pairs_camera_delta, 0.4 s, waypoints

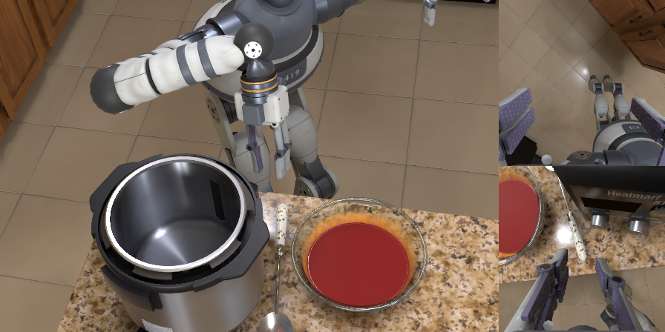R 37 -5 1391, 13 87 47, -90 -10 43, 37. L 402 -306 1496, 8 64 77, -84 46 -30, 120. Camera 1200, -8 -64 -77

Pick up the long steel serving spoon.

R: position x=+13 y=+43 z=+15 rotation rx=-5.8 ry=-13.7 rz=-7.7 grip=+1 | L: position x=+0 y=+0 z=+0
